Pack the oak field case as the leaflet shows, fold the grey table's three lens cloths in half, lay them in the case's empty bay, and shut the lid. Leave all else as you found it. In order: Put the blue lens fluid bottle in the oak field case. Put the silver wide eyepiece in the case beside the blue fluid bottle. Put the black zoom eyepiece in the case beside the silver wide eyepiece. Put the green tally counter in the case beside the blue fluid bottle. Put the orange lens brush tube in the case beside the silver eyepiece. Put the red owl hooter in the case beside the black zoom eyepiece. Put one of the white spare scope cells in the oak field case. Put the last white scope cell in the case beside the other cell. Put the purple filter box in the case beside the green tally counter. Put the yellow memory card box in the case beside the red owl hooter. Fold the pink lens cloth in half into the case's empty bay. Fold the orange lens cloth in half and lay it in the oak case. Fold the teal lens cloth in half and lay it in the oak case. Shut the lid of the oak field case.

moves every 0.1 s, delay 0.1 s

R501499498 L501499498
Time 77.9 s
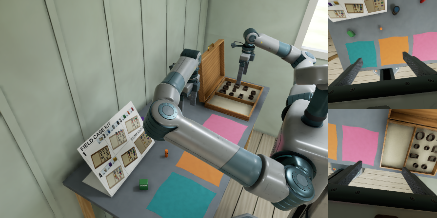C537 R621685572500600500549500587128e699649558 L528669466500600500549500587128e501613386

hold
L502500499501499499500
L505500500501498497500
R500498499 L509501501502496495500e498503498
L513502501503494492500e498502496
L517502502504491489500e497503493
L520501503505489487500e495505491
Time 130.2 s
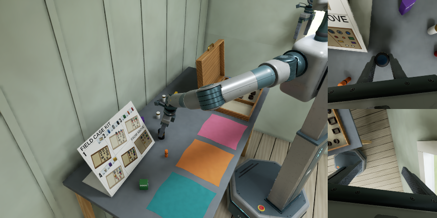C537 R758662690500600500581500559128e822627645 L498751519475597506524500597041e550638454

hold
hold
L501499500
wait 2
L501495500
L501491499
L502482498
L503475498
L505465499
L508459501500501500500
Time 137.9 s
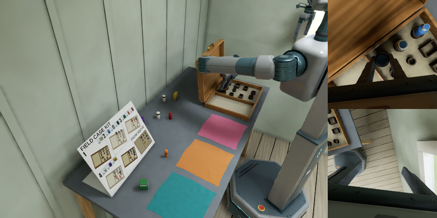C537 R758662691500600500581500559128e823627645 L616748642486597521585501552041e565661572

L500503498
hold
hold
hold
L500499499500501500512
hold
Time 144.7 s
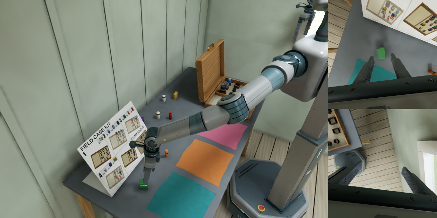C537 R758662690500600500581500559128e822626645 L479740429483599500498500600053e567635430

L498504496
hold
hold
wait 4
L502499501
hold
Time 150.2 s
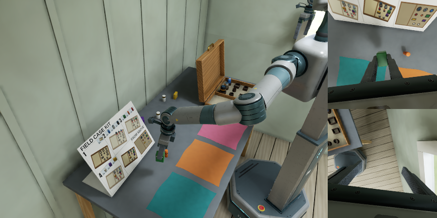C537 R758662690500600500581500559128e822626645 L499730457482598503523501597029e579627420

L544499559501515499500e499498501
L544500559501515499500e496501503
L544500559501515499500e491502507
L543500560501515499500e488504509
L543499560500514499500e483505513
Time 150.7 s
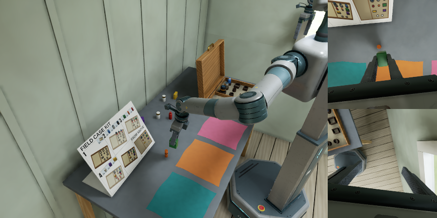C537 R758662690500600500581500559128e822626645 L517730482483598507543501590029e579626420

L542500559500514499500e479506517
L542500559500514500500e477508519
L542500559501515500500
L542500558501515500500
L542499559501515499500
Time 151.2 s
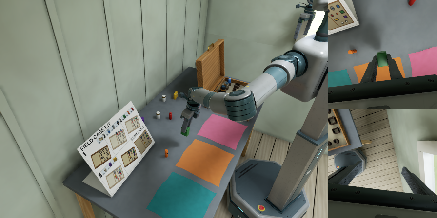C537 R758662690500600500581500559128e822627645 L534730506485598510560501580029e571629427

L542500559500514499500
L542500559500514499500
L542500559500514500500
L542500559501515500500
L542499559501515500500
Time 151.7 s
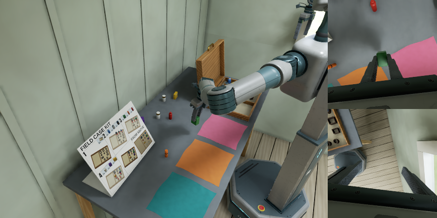C537 R758662690500600500581500559128e822627645 L551730531488598512575501566029e557634443

L542499558501515500500e467517565
L542499558500515500500e468515571
L543499558500515500500
L543499557500515500500
L544499556500516499500
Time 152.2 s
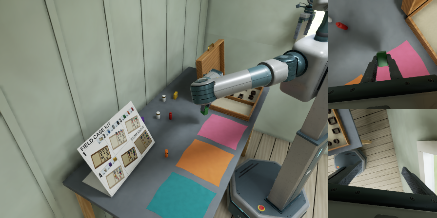C537 R758662690500600500581500559128e822626645 L568730555491598515588501548029e543641470

L545499556501516499500e487514580
L546498556501516499500e492512583
L546498555501516500500e497510584
L546498555501517500500
L547498554501517500500
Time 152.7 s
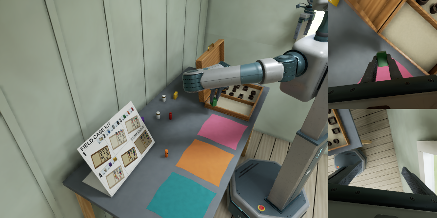C537 R758662691500600500581500559128e823627645 L587730579495598517596500527029e538647503

L547498553500518500500
L548497553500518500500
L548497553500518500500e521503577
L548497552501518500500e524501572
L548497552501517500500e528500570
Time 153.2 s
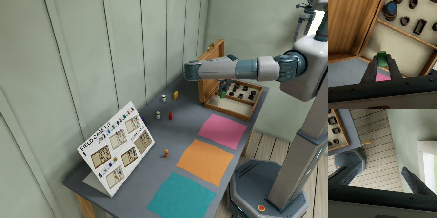C537 R758662691500600500581500559128e823627645 L606730602499599517600501502029e543650536

L547498552501517500500e531500566
L546498553501517500500
L545498555501517500500
L544498556501516499500
L542499557501515500500
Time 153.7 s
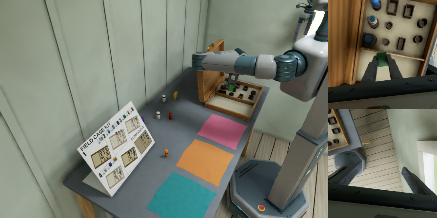C537 R758662691500600500581500559128e823627645 L626729624503599517597501478029e556650563

L539500557501514500500
L537500557501514500500e544499547
L533501555501512500500
L530502551501511500500
L525505544501509500500
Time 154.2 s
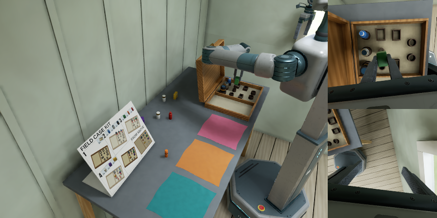C537 R758662691500600500581500559128e823627645 L642730648506599515591501458029e573650584

L520509536501507500500
L514512527
L510514519502502500500
L506513511
L503510506
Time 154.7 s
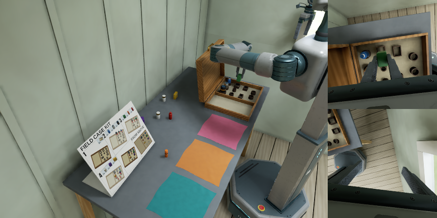C537 R758662691500600500581500559128e822627645 L651734663508599515586501450029e586653593

L501505503
L500501501500500500500
hold
hold
hold
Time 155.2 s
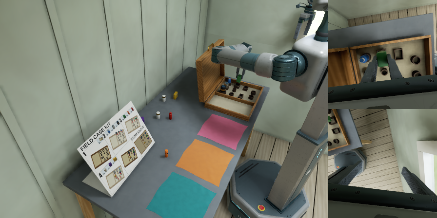C537 R758662691500600500581500559128e822627645 L652737665508598516586501449029e588655594

hold
hold
L499499497
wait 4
L499500499
L499502499
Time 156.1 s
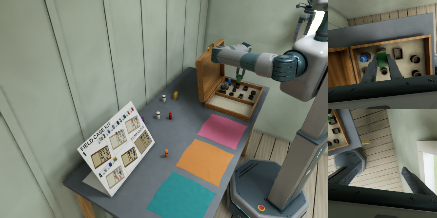C537 R758662691500600500581500559128e823627645 L652737665508598515586501449029e588655594

L498504499
L498507500
L497509500499500499500
L497510500
L498510499
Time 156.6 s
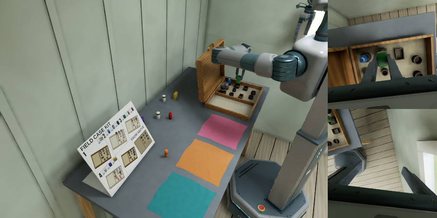C537 R758662691500600500581500559128e822627645 L651739665508599515586501449029e588657593

L499510499e504504501
L499511499
L500511499
L500511499
L500511498
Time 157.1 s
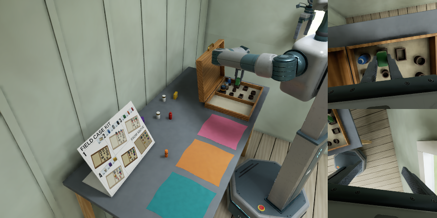C537 R758662691500600500581500559128e823627645 L650744665509599514586500449029e589659593

L500510498
L500509498
L500507499
L500505499
hold
